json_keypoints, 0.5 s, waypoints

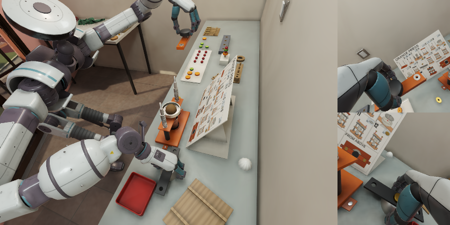R 667 -465 22, 0 0 -100, 95 -31 0, 75, tips 21 9 153, 34 104 155, 9 105 155. L 766 106 362, 0 0 -100, -95 31 0, 47, tips 23 -23 153, 34 -91 155, 9 -90 154. Base. Camera 755 -737 697, -11 66 -74, 99 4 -11
{"right": {"points": [667.5, -464.4, 141.6, 622.4, -449.9, 21.6, 712.5, -479.2, 21.6], "thumb": [21.4, 9.5, 153.4], "index": [34.1, 104.4, 154.7], "middle": [8.8, 104.8, 154.7]}, "left": {"points": [765.2, 106.2, 481.6, 733.5, 116.1, 361.4, 797.8, 95.4, 361.7], "thumb": [22.7, -22.7, 153.1], "index": [33.9, -90.7, 154.8], "middle": [9.3, -90.4, 154.5]}, "base": [0.0, 0.0, 0.000]}

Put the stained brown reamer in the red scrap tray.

{"right": {"points": [667.3, -464.2, 225.6, 609.9, -445.7, 105.6, 724.6, -483.1, 105.6], "thumb": [21.4, -2.7, 153.5], "index": [34.1, 117.8, 154.8], "middle": [8.8, 118.2, 154.8]}, "left": {"points": [764.7, 106.2, 483.2, 740.2, 113.7, 363.1, 790.2, 97.7, 363.4], "thumb": [24.8, -51.7, 146.1], "index": [32.6, -75.6, 151.8], "middle": [9.2, -78.2, 151.1]}, "base": [0.0, 0.1, 0.000]}
